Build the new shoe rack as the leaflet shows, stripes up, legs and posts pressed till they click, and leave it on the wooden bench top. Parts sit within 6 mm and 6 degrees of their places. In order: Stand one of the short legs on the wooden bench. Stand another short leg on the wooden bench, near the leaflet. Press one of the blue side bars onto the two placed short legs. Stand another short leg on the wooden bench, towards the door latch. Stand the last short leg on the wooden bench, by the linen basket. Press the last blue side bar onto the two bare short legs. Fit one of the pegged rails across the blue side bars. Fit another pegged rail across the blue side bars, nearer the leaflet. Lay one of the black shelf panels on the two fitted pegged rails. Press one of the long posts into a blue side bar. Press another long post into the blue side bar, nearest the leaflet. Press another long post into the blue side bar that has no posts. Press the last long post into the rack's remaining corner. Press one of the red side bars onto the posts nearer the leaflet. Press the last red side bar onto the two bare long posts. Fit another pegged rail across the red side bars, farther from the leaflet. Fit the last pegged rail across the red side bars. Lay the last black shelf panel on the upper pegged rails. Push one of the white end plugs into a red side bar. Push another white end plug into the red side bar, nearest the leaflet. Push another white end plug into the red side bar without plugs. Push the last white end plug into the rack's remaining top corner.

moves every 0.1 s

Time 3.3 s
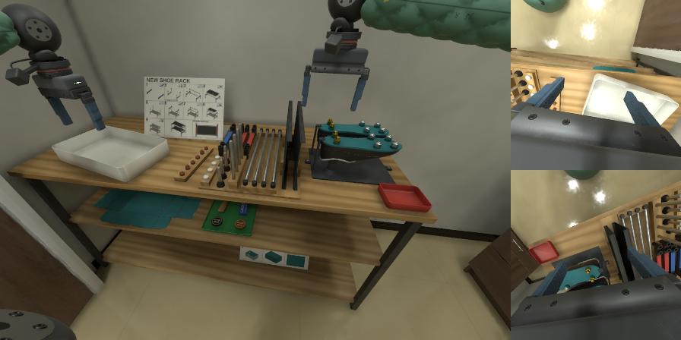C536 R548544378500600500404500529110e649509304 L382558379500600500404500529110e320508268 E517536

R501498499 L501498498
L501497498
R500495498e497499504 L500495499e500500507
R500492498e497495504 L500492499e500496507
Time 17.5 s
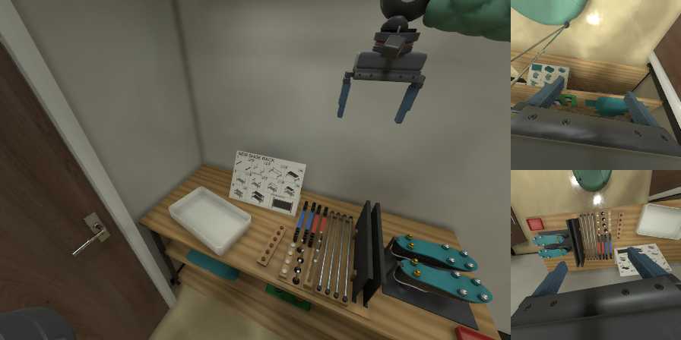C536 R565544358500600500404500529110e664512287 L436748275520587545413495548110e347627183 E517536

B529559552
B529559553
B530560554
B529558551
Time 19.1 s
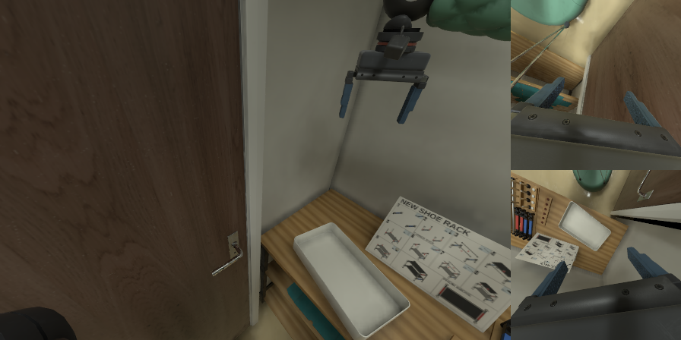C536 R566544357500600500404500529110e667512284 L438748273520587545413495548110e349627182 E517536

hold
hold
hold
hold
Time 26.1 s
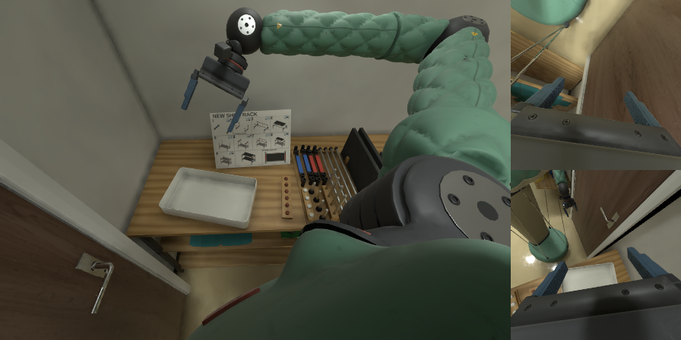C550 R469575353452569446413457522110e620544383 L425742205475587542410495456110e448622079 E462550

R479472493468526504500e513503492
R479469500465527503500
R480468509464528502500
R482469517462529501500
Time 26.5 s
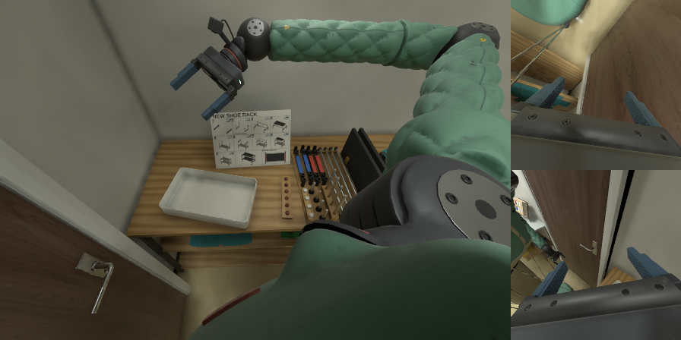C550 R460562355425536444435481574110e625546380 L425742205475587542410495456110e448622080 E462550

R485471525460529501500
R488474534459530500500e513504489
R492479543456530499500e514504489
R497486549456530499500e514504488
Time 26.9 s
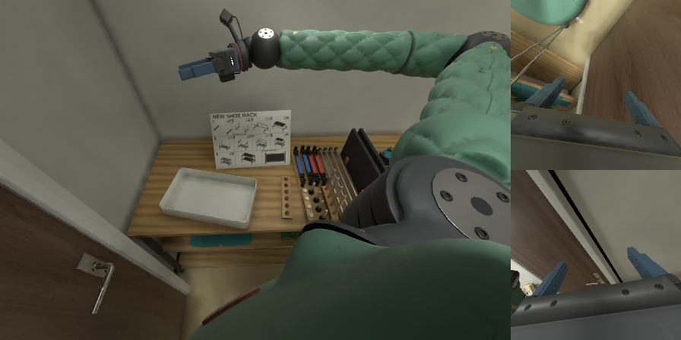C550 R456553373405508469475538589110e631549375 L425743205475587542410495456110e448622080 E462550

R503494554455531499500e515505487
R509502556455530499500
R515512558454530499500
R522521559453531499500
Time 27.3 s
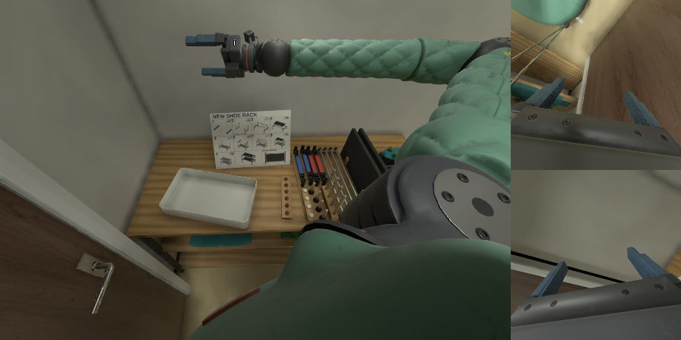C550 R460556399401503512508588546110e637551370 L425743205475587542410495456110e448622080 E462550

R528530554454531499500
R534538548455531499500
R539544541457531499500
R544549533458532499500
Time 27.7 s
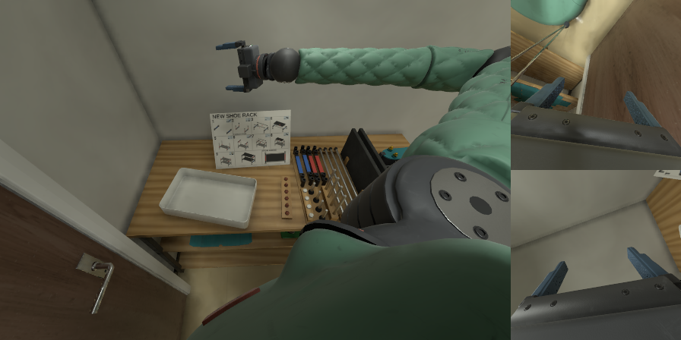C550 R476574419415525547514596474110e643552364 L425743205475587542410495456110e448622080 E462550

R546552523460531498500
R549553514461531497500
R549552504463530497500
R550550496466529496500
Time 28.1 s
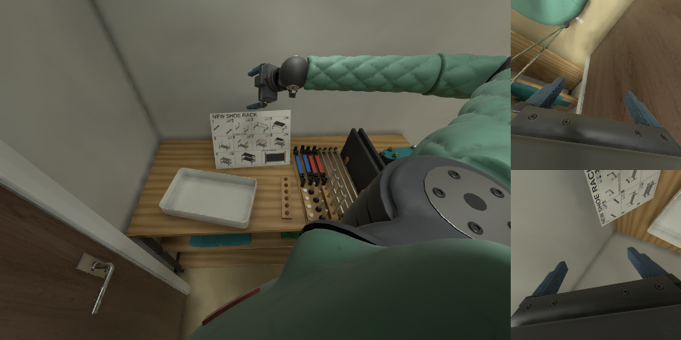C550 R498598425442559556492564424110e648554359 L425743205475587542410495456110e447622080 E462550

R548546488468528495500
R545540482471526494500
R544537477473525493500
R542532474475523493500
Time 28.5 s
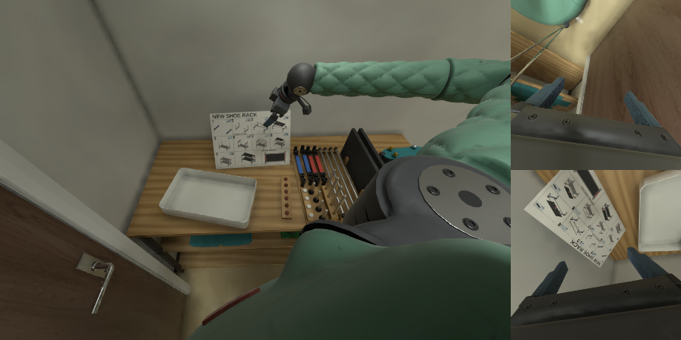C550 R518617417468585542463529412110e652554354 L425743205475587542410495456110e447622080 E462550

R538526472477521493500
R534521471479519492500e505502492
R531517471481517492500e505503492
R526512474484514493500e505502493
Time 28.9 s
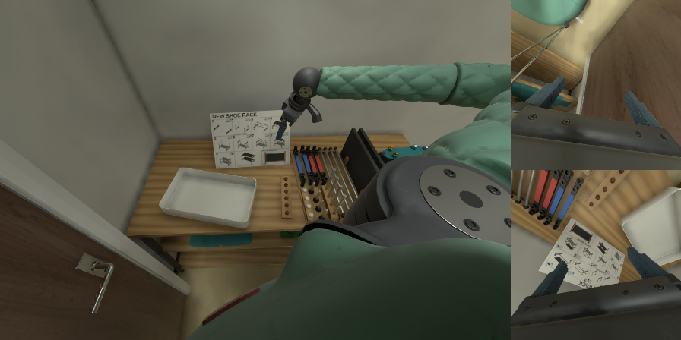C550 R532626405486597521441509420110e655554350 L425742205475587542410495456110e447622080 E462550

R522509476486513493500
R520507477488511494500
R516504481490509495500
R512502484492507495500
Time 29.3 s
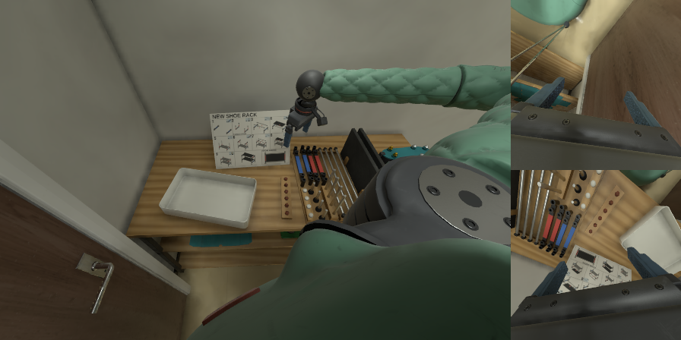C550 R541629397497600505429501430110e657554347 L425743205475587542410495456110e447622080 E462550

R509501488494505496500
R506500492496503498500
R503499495
hold
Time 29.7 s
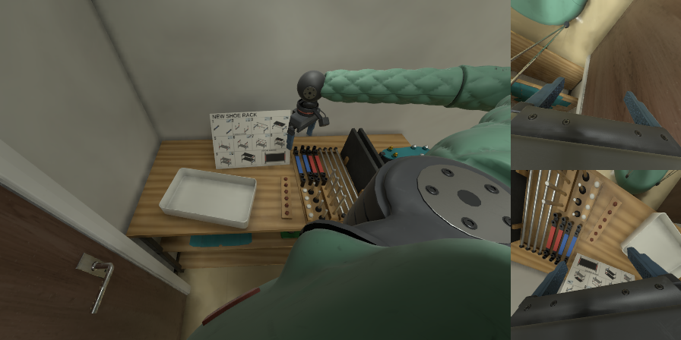C550 R543630394500600500426500432110e657554347 L425743205475587542410495456110e447622080 E462550

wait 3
R499499499
R498499500
hold
hold
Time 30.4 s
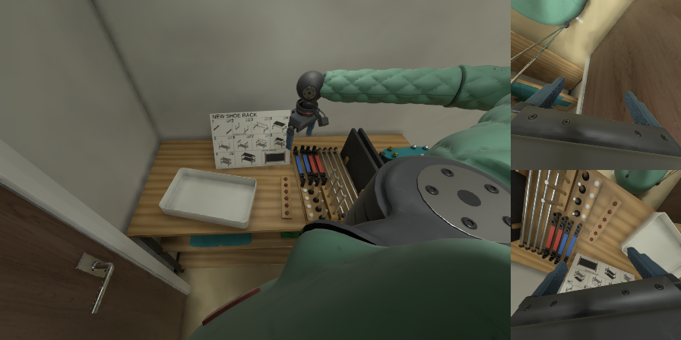C550 R543630394500600500426500432110e657554347 L425743205475587542410495456110e447622080 E462550

hold
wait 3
R504506493499499498460
R510515487497498496460
R516524480496496495460
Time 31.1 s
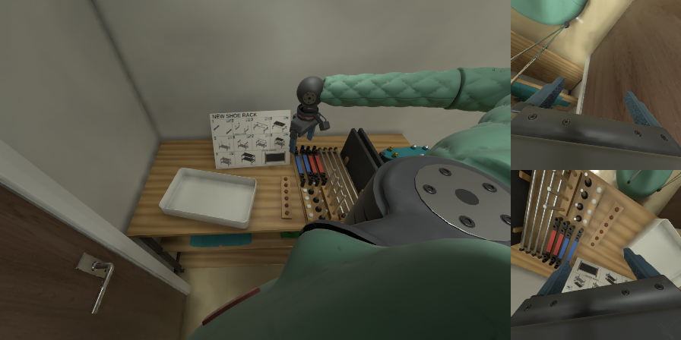C550 R546635391503600497428501431086e657554347 L425743205475587542410495456110e447622080 E462550

R521532474495494493460
R523537470494493492460e501502496
R524539470494493491471e501504498
R524538471494494491500e500502501
